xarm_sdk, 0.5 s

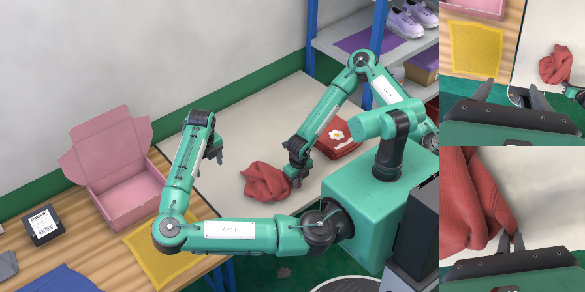R 448 -23 796, 0 0 -100, 2 -100 0, 8. L 519 318 1064, 0 0 -100, 1 -100 0, 80. Base. Camera -510 846 2243, 63 -36 -69, -56 -82 -9
right.set_servo_cartesian([448.2, -22.7, 795.6, -180.0, -0.2, 1.2])
right.set_gripper_position(64)
left.set_servo_cartesian([518.9, 318.2, 1063.6, 179.8, -0.3, 0.4])
left.set_gripper_position(618)
base.move(0.0, 0.0, 0.0)

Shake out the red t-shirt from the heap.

right.set_servo_cartesian([471.3, -8.9, 876.3, -180.0, -0.5, 1.2])
right.set_gripper_position(65)
left.set_servo_cartesian([519.0, 318.2, 1063.6, 179.8, -0.2, 0.4])
